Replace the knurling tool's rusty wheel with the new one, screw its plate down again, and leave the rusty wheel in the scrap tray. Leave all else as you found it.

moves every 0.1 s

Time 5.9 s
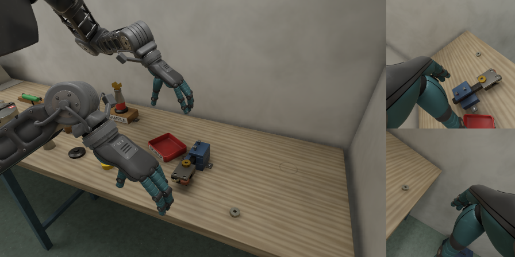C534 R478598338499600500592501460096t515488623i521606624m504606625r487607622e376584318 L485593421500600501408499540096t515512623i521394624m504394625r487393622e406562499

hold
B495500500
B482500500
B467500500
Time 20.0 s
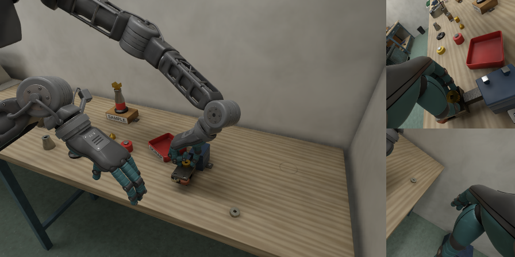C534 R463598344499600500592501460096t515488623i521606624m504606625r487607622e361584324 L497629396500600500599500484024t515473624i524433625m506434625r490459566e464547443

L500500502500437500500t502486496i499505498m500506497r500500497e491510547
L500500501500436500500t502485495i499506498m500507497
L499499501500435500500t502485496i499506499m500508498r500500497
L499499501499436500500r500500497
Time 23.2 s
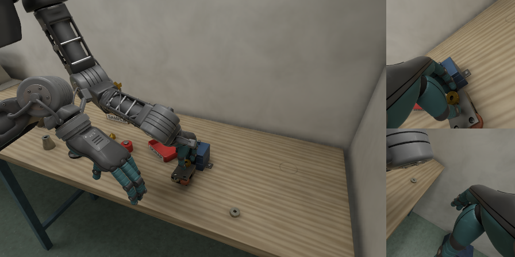C534 R463598344499600500592501460096t515488623i521606624m504606625r487607622e361584324 L497628395500600500460500408032t515477624i524430625m507430625r490460566e422580435

L500500499500525499500e496505528
L499500499500549499500
L497501502501563500500
L497500501500564500500e498493573
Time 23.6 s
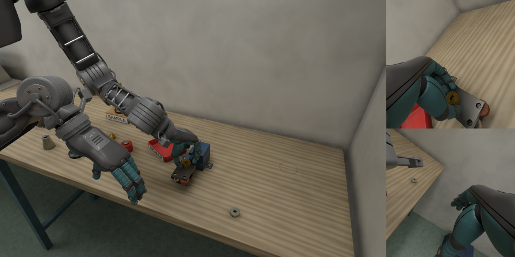C534 R463598345499600501592501460096t515488623i521606624m504606625r487607622e361584324 L497629395500600501413500451032t515477624i524430625m507430625r490460566e420582452

L498500499500564500500
L498500501500564500500
L498500500499564500500e522466564
L499499501499563500500
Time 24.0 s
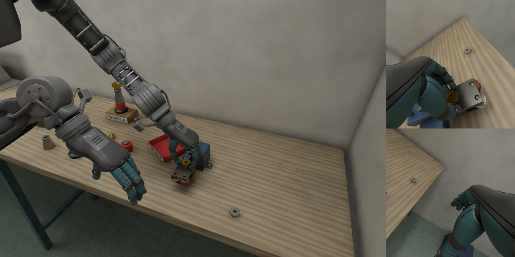C534 R463598344499600500592501460096t515488623i521606624m504606625r487607622e361584324 L496629395500600501407499537032t515477624i524430625m507429625r490460566e425573479

L501498502499556500500
L501499501499549500500
L500500500499544501500
L501499501499542501500
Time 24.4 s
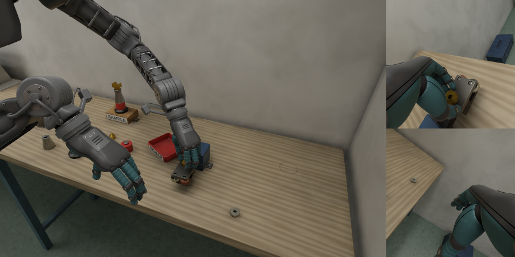C534 R463598344500600500592501460096t515488623i521606624m504606625r487607622e361584324 L496629396500600501451499587032t515477624i524430625m507429625r490460566e438558490

L503499502499539500500
L502499501499538500500
L501500500500541500500
L501499499500545500500
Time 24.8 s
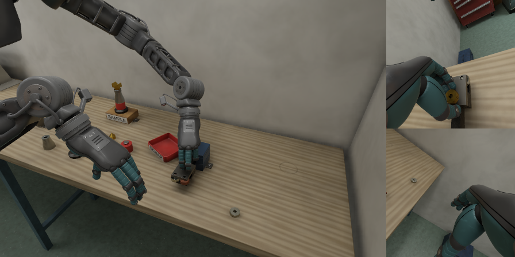C534 R463598344499600500592501460096t515488623i521606624m504606625r487607622e361584324 L497629396500600501506499600032t515477624i524430625m507429625r490460566e447553487

L502499500500548500500
L501500500500554500500
L501501499500560500500
L501500498500563500500e531489441
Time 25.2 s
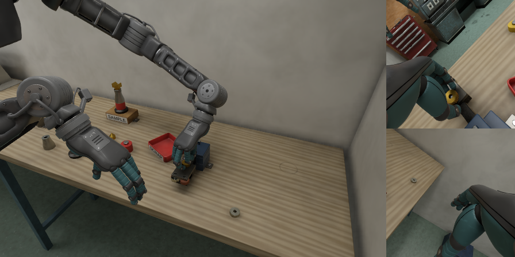C534 R463598344500600500592501460096t515488623i521606624m504606625r487607622e361584324 L497629396500600499574500568032t515477624i524430625m507429625r490460566e455553470

L501500499501564500500
L502500500501564499500
L501500499501564499500t500496500i500505500m500505500
L500500499501564499500e509487456
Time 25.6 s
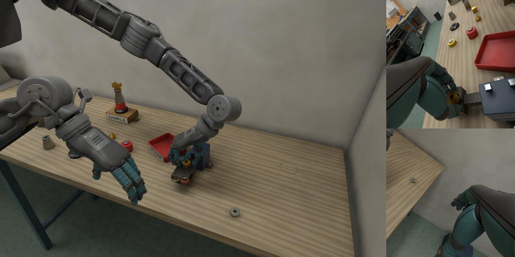C534 R463598344499600500592501460096t515488623i521606624m504606625r487607622e361584324 L498628395500600499599500485028t515475624i524432626m507432625r490460566e463548447

L500500500502552499500i500505500m500505500
L501501501502510499500t499497500m500503500
L500501502501465500500t500501501i499501500m500501500
L501501503500441500500t500495499i499504499m499503499r500500499
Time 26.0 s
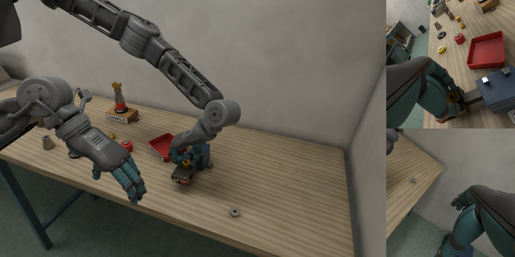C534 R463598344499600500592501460096t515488623i521606624m504606625r487607622e361584324 L497629396500600500599500487024t515473625i524435626m507434626r490460566e464547443

L500500501500436500500t501488497i499507498m499507497r500500497e491511550
L500500500500436500500t501484495i499508497m499509496
L500499500499436500500t501486496r500500497
L500499499499436500500t501485496i499508498m500510497r500500497
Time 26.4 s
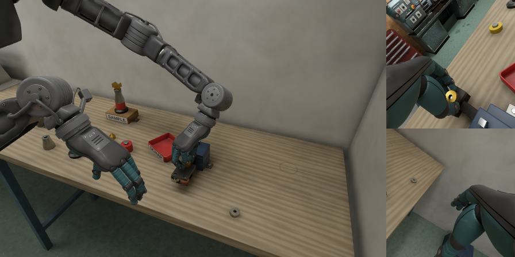C534 R463598344499600501592501460096t515488623i521606624m504606625r487607622e361584324 L497629396500600501573499568020t515471624i524437625m506435625r490459562e459551465

L500499499499437500500e474502557
L501498500499444500500r500500497
L501499500499451499500
L501499500499454499500t501488497i498506498m500508497r500499497
